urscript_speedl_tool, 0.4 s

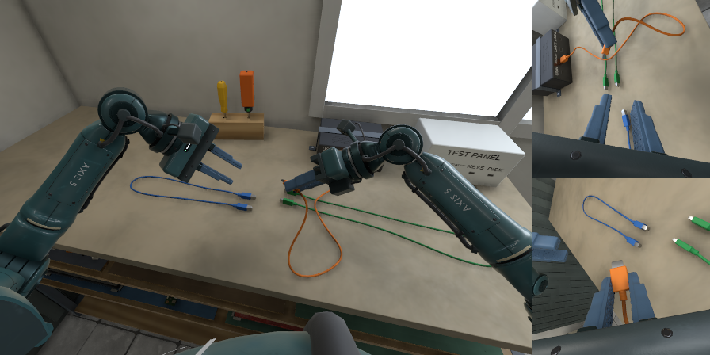R 59 353 364, -77 61 17, 61 64 47, 19. L -72 317 370, 68 71 16, -50 61 -61, 25. Base. Head 13 42. Camera 485, 0 67 74, 100 0 0

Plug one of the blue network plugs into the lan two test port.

speedl(in_tool([-0.020, 0.186, -0.141, -0.56, 0.19, 0.14]), a=5) # right
rq_move(255) # right
speedl(in_tool([-0.044, -0.008, 0.051, -0.32, -0.39, -0.27]), a=5) # left
rq_move(179) # left
set_base([0.000, 0.000, 0.000])
set_head([0.00, 0.00])
